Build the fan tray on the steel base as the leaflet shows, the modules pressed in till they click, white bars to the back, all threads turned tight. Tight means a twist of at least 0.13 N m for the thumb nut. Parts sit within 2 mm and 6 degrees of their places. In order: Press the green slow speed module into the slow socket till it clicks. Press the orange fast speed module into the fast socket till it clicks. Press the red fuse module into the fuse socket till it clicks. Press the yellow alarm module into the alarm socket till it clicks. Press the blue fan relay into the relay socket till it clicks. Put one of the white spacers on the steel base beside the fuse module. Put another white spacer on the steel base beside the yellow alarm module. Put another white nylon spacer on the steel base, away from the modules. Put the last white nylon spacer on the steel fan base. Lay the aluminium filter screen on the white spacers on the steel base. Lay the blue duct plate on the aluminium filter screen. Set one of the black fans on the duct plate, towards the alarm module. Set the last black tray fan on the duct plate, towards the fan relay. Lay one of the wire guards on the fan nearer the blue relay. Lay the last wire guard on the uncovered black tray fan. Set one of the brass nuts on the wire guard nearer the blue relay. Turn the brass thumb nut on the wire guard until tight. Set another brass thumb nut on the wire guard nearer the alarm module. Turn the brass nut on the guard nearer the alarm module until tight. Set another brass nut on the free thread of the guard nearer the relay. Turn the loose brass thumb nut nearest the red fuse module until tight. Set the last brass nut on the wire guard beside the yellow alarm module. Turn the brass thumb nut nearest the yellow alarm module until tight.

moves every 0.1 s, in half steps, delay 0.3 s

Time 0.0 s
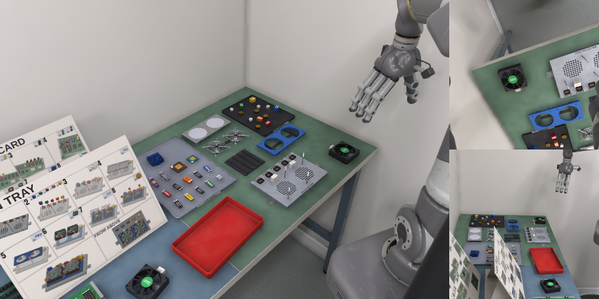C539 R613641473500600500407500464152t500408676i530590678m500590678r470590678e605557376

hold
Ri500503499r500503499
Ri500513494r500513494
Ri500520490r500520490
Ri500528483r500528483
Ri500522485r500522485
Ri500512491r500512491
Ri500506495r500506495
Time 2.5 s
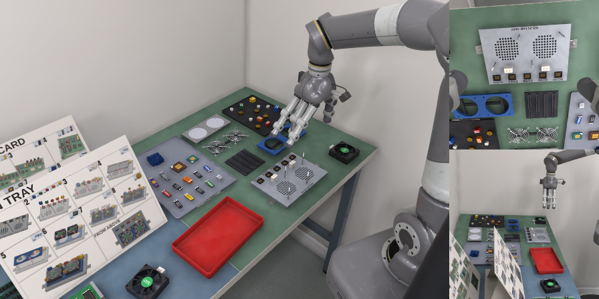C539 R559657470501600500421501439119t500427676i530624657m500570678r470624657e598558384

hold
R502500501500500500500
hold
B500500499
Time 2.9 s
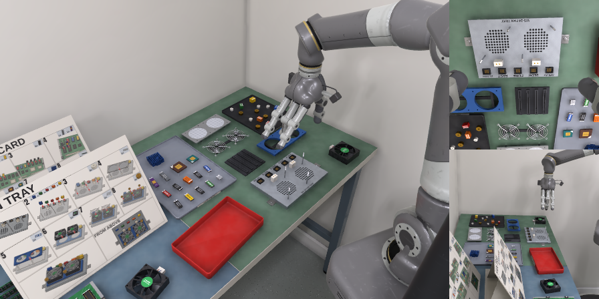C539 R554657469500600500423500436120t500427676i530625657m500570678r470625657e597558385

B500500492
B500500479
R503500502 B500500464
B500500452
B500500442
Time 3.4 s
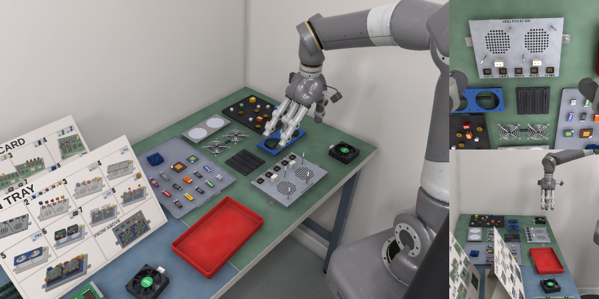C539 R555657470500600500422500437120t500427676i530625657m500570678r470625657e597558386

B500500435
R503500499 B500500430
B500500429
B500500430
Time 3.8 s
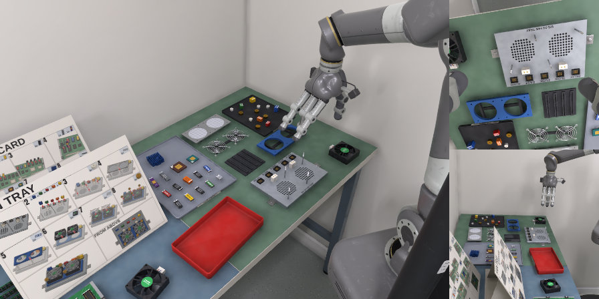C539 R572657476500600500414500448120t500427676i530625657m500570678r470625657e601558387

B500500434
B500500442
B500500451
R498500500 B500500462
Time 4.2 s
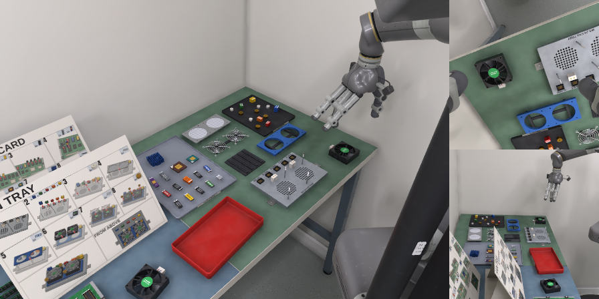C539 R600658481500600500405500468120t500427676i530625657m500570678r470625657e609558388

B500500475
R498500500 B500500489
R496500500 B505500504
B515500520
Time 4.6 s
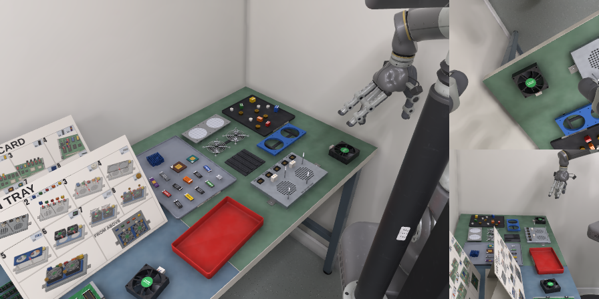C539 R618658481500600500402500483120t500427676i530625657m500570678r470625657e614558387

B527501535
R498502506 B537502549
B545502558
B550503564
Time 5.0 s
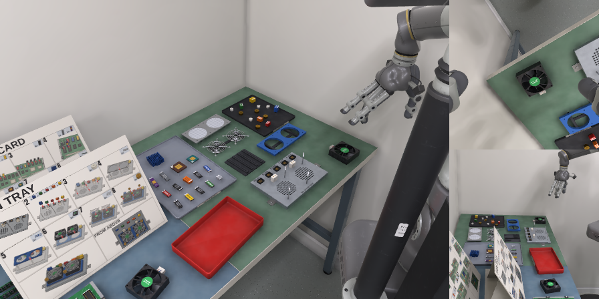C539 R619657484500600501401500483120t500427676i530625657m500570678r470625657e614558390

B552503568
R498500500 B552503568
B549503563
B543503555
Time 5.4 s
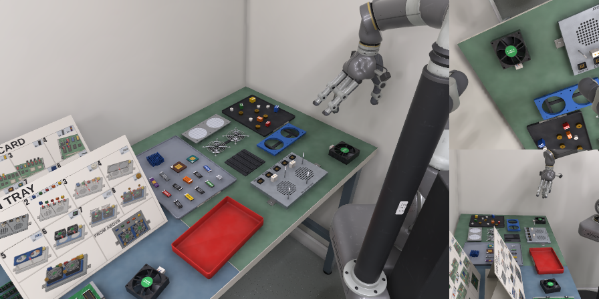C539 R598657503500600500406500466120t500427676i530625657m500570678r470625657e610558410

B535502543
B524501529
R503498497 B512501514
R505498498
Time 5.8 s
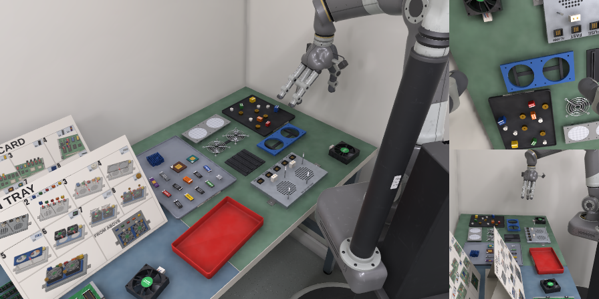C539 R570658520500600500414500448120t500427676i530625657m500570678r470625657e600558431

hold
hold
hold
R493508519 B500500500
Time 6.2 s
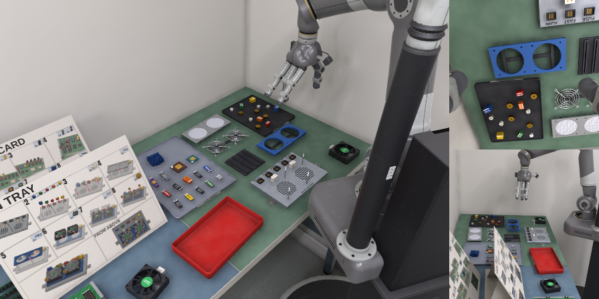C539 R562658524500600500417500444120t500427676i530625657m500570678r470625657e597558437

R488516541
R480526561
R476532575
R472534584
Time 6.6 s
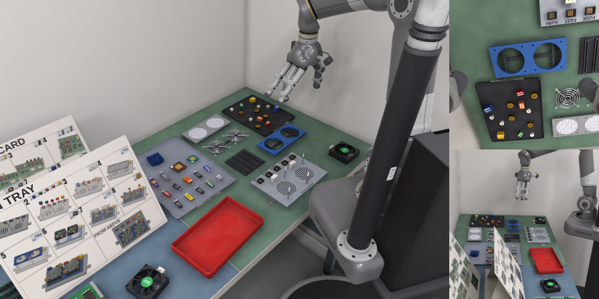C539 R562658525500600500417500444120t500427676i530625657m500570678r470625657e597559438

R471534590502502501500
R472528584
R475520572
R481510555
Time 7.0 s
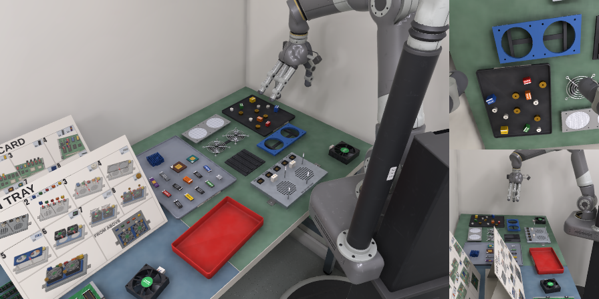C539 R557665541500600499417500444120t500427676i530625657m500570678r470625657e593564455

R488504541
R492500521
hold
hold
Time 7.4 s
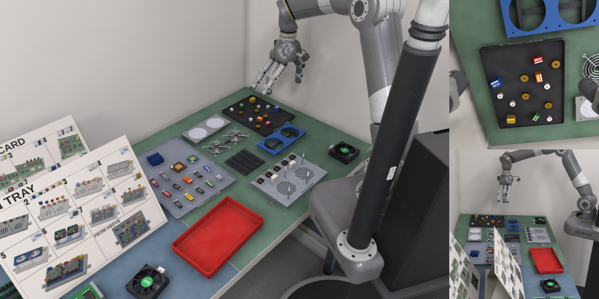C539 R552669558500600499417500445120t500427676i530625657m500570678r470625657e588573471

hold
R497504505500508500500t500505500m500495500
R491510509498516499500t500513500m500487500
R485514513498522499500m500487500
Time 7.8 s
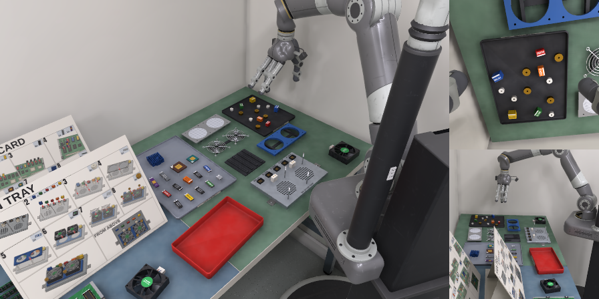C539 R551669560500600500417500445120t500427676i530625657m500570678r470625657e587574473

R482518516500526500500t500509500m500487500
R481518517500530500500t500505500m500487500
R480520519497534501500t500504500m500488500
R474522523497538501500t500506500m500488500
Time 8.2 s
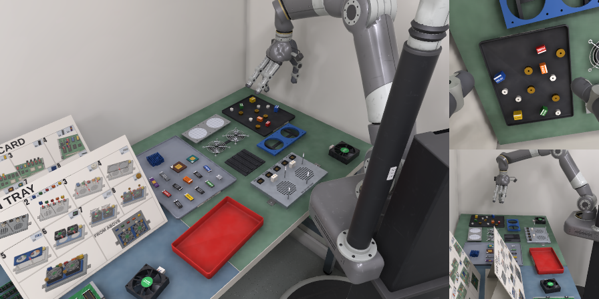C539 R549671562500600499411500454101t500436676i530625657m500560678r470625657e586576475

R473522525499542502500t500509500m500488500
R474522523499542502500t500510500m500488500
R476520524499540502500t500511500m500488500
R475520526500540500500t500512500m500488500
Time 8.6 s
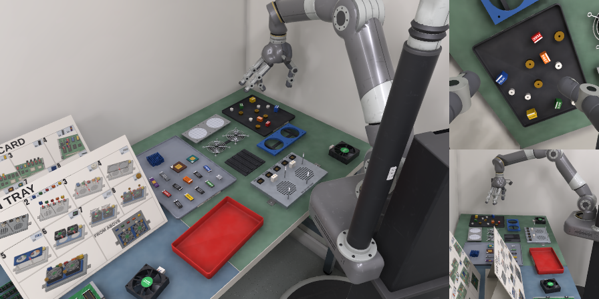C539 R544676567500600497402499479081t500441676i530625657m500546678r470625657e581582480

R473520525499542502500t500512500m500495500
R474520523499542502500t500512500m500495500
R476520524499540502500t500512500m500497500
R474522523501540503500t500512500m500497500
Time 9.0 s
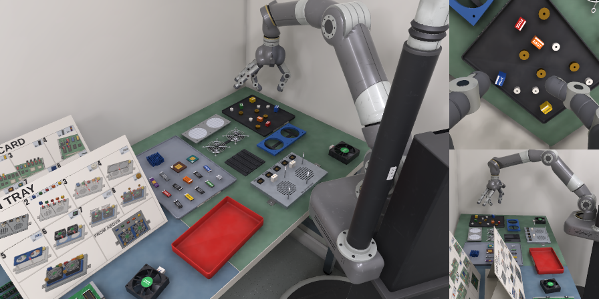C539 R538681572498600497401499512055t500453676i530625657m500531678r470625657e576588486

R473522525501542503500t500505499i500499501m500492498r500499501
R476518524499542502500t500517494i500494505m500472489r500494505
R474520523499540502500t500503499i500499500m500496499r500499500
R474522523501540503500t500516495i500497503m500483493r500497503
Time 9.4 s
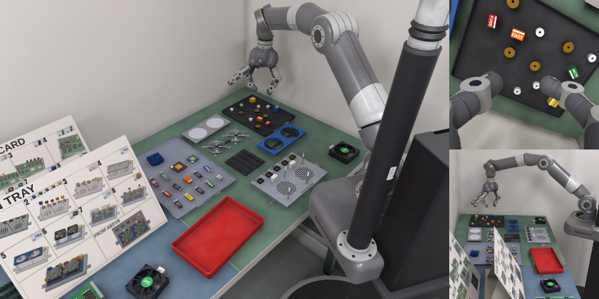C539 R532685578496600497410498544037t500466676i530625657m500527678r470625657e571596490

R476522524501542503500t500496503i500504497m500516506r500504497
R473520525501542503500
R473522525501540503500
R474524523501540503500
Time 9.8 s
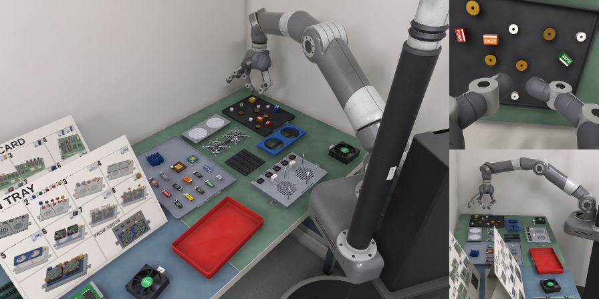C539 R526690583494600498429497570012t500476673i530622659m500512673r470622659e567604494

R476524524501540503500
R476524522503538504500
R478524518503532504500
R482522514501528503500
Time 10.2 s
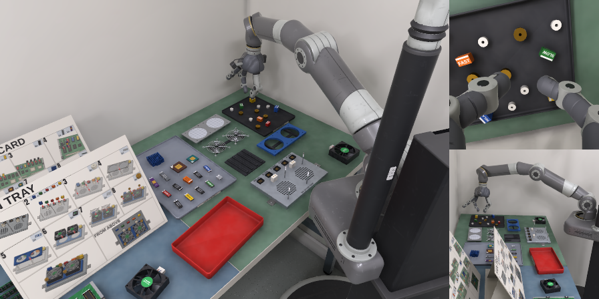C539 R520695589492600500455497589029t500473676i530625657m500525678r470625657e563614498

R487524514502522501500
R491522509502514501500
R496518505500508500500
R498508504500504500500
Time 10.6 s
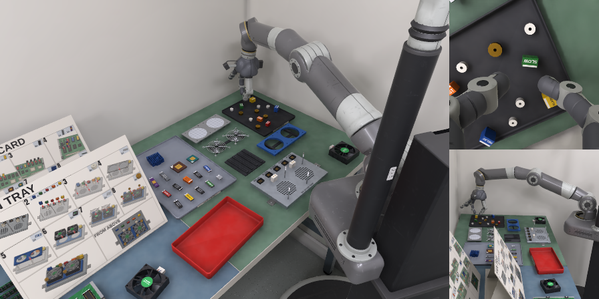C539 R515700593491600503480495598030t500472676i530625657m500525678r470625657e560622500

hold
R500500500
hold
R500502500
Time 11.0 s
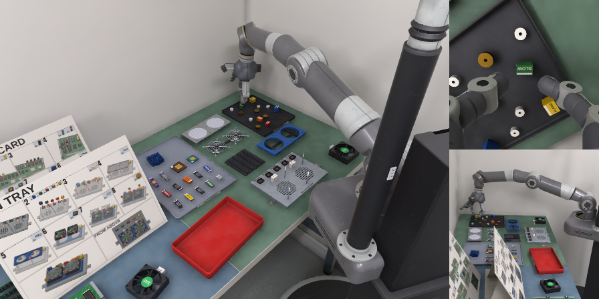C539 R514704594491600504488495599030t500472676i530625657m500525678r470625657e559626501

R497518501501502503500
R496534503
R496538503
R499534502t500505500m500496500
R500522500m500495500
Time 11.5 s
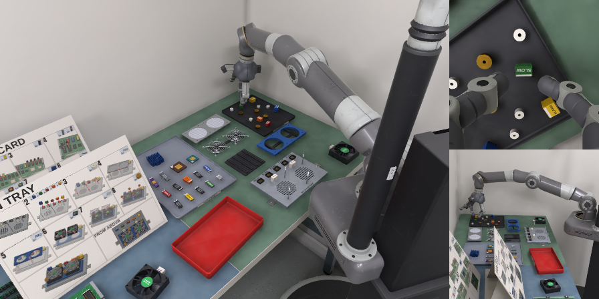C539 R514706594490599504489495599030t500472676i530625657m500525678r470625657e559626501

R500510500t500506500m500495500
R500504500t500505500m500495500
Rt500505500m500495500
Rt500505498m500492497
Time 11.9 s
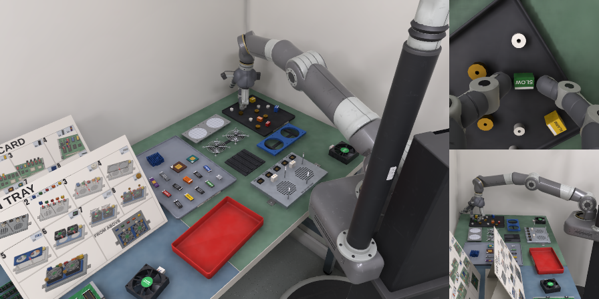C539 R513713595490599504489495599024t500475676i530625657m500523678r470625657e559629502

Rt500514494i500497503m500478490r500497503
Rt500523489i500493506m500465481r500493506
R500498500t500525488i500491508m500462480r500491508
R500490500t500525488i500492506m500462480r500492506
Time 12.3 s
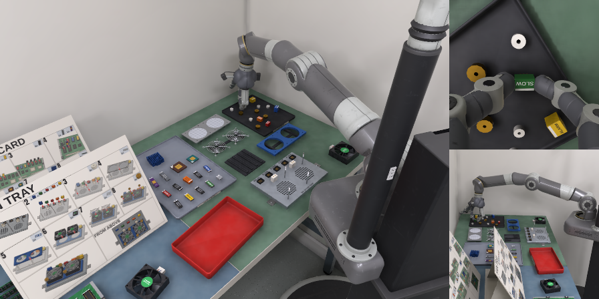C539 R513714595490599504489495599018t500478676i530625657m500520679r470625657e559629502

R501482498i500492506r500492506
R502474490500496500500i500493505r500493505
R505470480500490500500
R508468464500480500500
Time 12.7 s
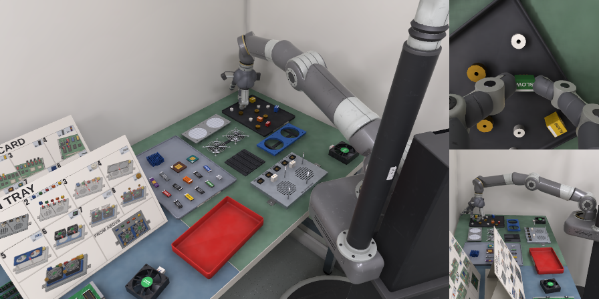C539 R513713595490599504489495599015t500480675i530616665m500519677r470616665e559629502

R511472443500468500500
R512474426500460500500
R515476416500454500500
R516478408498448499500
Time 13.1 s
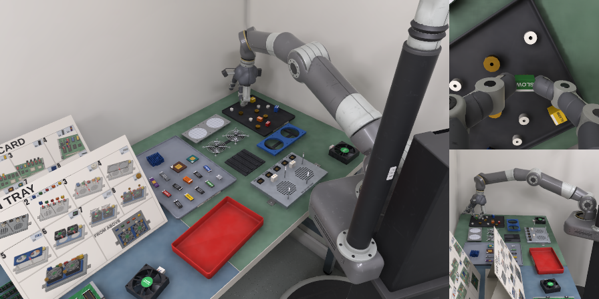C539 R514708592490599504483494598015t500480675i530607671m500519677r470607671e560618499

R519480403498446499500
R520482401498446499500e524430449
R520484401499444497500
R518486400499444497500
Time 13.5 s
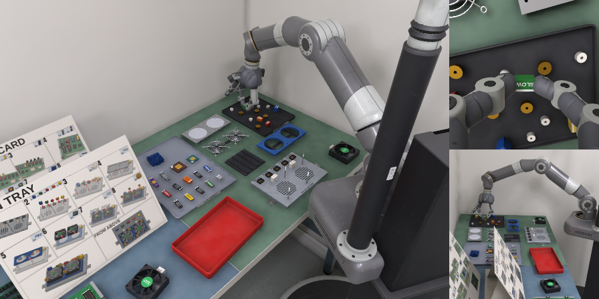C539 R517702575488599501452493588015t500480675i530606672m500519677r470606672e565597488

R518488400498444499500
R521490399498444499500
R521490399498444499500
R518490400496444498500
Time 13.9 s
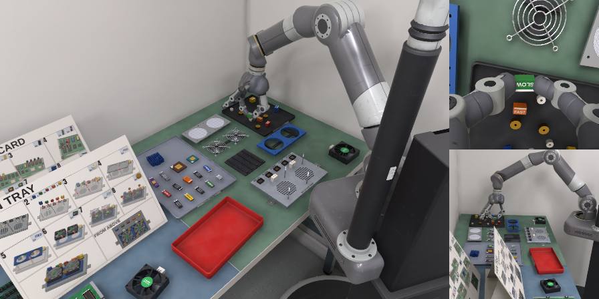C539 R521699552489599497420493559015t500480675i530606672m500519677r470606672e571582476

R518492400496444498500
R518494400498442499500
R519496398498442499500
R519498398498444499500
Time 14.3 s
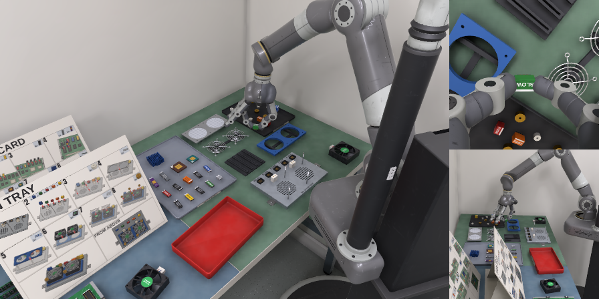C539 R525696527492599493401493514015t500480675i530606672m500519677r470606672e578572465

R517500402498446499500
R515502406498448499500
R515508412498452499500
R512514433498462499500
